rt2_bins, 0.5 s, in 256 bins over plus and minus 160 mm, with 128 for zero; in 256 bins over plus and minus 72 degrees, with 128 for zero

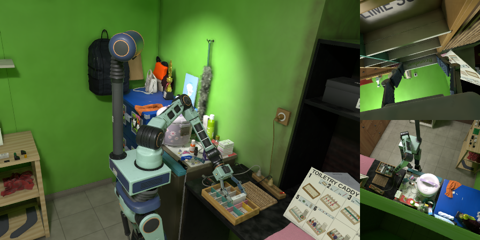R 450 -245 0, -2 -87 -50, 100 -2 0, 98. Base. Camera -542 -1033 920, 54 75 -38, 83 -55 8

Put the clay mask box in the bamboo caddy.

0 128 128 128 129 128 128 53 128 128 128
